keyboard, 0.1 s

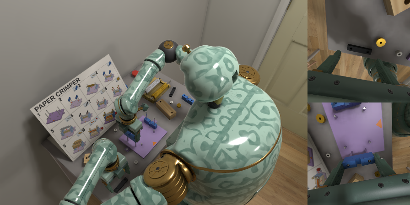R -98 899 544, 0 100 0, 78 0 -62, 72. L -134 940 352, 15 98 -13, 63 0 78, 87. Base. Camera 996, 1 78 63, 100 -1 0

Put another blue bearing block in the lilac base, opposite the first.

R> f16 x12
